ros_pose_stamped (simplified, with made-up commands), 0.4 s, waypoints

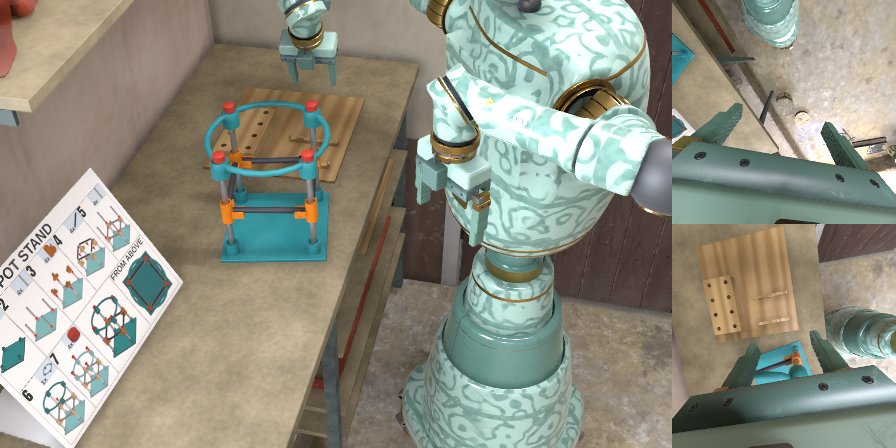R 308 -354 280, -17 -28 -94, -85 52 0, 70. L 313 252 379, 0 0 -100, -23 97 0, 110. Base. Camera 807 1109 1228, -26 -71 -66, -93 37 -4
right_pose: {position: {x: 0.3076, y: -0.3545, z: 0.2797}, orientation: {x: 0.481, y: -0.861, z: 0.083, w: 0.145}}
right_gripper: {position: 0.0700}
left_pose: {position: {x: 0.3126, y: 0.2524, z: 0.3795}, orientation: {x: -0.115, y: 0.993, z: -0.001, w: 0.002}}
left_gripper: {position: 0.1100}
base: {forward: 0.0000, left: 0.0000, turn_left: 0.000}

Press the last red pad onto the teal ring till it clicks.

right_pose: {position: {x: 0.2828, y: -0.4054, z: 0.2564}, orientation: {x: 0.480, y: -0.861, z: 0.087, w: 0.144}}
left_pose: {position: {x: 0.3128, y: 0.2527, z: 0.3791}, orientation: {x: -0.115, y: 0.993, z: 0.000, w: 0.002}}
base: {forward: 0.0001, left: 0.0000, turn_left: 0.000}
